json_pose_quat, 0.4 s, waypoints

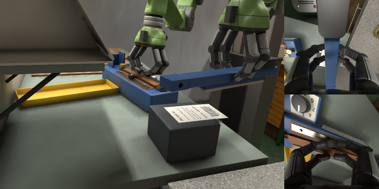R 510 91 75, 16 6 -99, -41 91 -1, 17, tips 18 -17 131, 18 16 131, -18 11 129, -18 -11 129. L 483 396 160, 0 0 -100, 1 100 0, 29, tips 19 22 146, 18 -23 146, -18 -23 146, -18 22 146. Base. Camera 926 731 292, -50 -79 -35, -85 52 5
{"right": {"position": [0.510, 0.091, 0.075], "rotation": [0.083, -0.208, 0.975, 0.015], "gripper": 0.017, "thumb": [0.018, -0.017, 0.131], "index": [0.018, 0.016, 0.131], "middle": [-0.018, 0.011, 0.129], "ring": [-0.018, -0.011, 0.129]}, "left": {"position": [0.483, 0.396, 0.160], "rotation": [0.000, 0.004, 1.000, -0.001], "gripper": 0.029, "thumb": [0.019, 0.022, 0.146], "index": [0.018, -0.023, 0.146], "middle": [-0.018, -0.023, 0.146], "ring": [-0.018, 0.022, 0.146]}, "base": [0.000, 0.000, 0.000]}

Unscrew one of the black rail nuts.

{"right": {"position": [0.497, 0.100, 0.074], "rotation": [0.064, -0.641, 0.763, 0.053], "gripper": 0.002, "thumb": [0.018, -0.012, 0.129], "index": [0.018, 0.005, 0.126], "middle": [-0.018, 0.007, 0.126], "ring": [-0.018, -0.007, 0.126]}, "left": {"position": [0.483, 0.396, 0.161], "rotation": [0.001, 0.004, 1.000, -0.001], "gripper": 0.014, "thumb": [0.019, -0.010, 0.131], "index": [0.019, 0.024, 0.115], "middle": [-0.017, 0.023, 0.116], "ring": [-0.017, -0.023, 0.120]}}
